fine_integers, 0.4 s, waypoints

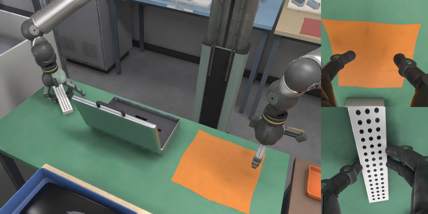R 516 -525 19, -8 6 -99, -79 61 10, 34, tips 0 -27 143, 23 24 146, 0 25 146, -23 86 142. L 548 281 134, 1 1 -100, 100 -5 1, 58, tips 0 39 145, 23 -103 129, 0 -37 146, -23 -103 129. Base. Camera 1161 226 799, -68 -30 -67, -43 90 3
51646,-52510,1932,13616,-27789,-1414,3353,0,-2651,14340,2303,2408,14558,0,2471,14570,-2303,8561,14159,54764,28101,13437,-22773,-21622,-165,5831,0,3914,14490,2303,-10288,12881,0,-3687,14622,-2303,-10288,12881,0,0,0

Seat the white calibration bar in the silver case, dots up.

51544,-51825,6582,14524,-27372,-1402,1902,0,416,13072,2303,49,13731,0,-48,13659,-2303,8044,14416,54761,28077,13448,-22772,-21619,-162,5874,0,3906,14506,2303,-10321,12925,0,-3645,14689,-2303,-10321,12925,5,-15,-1
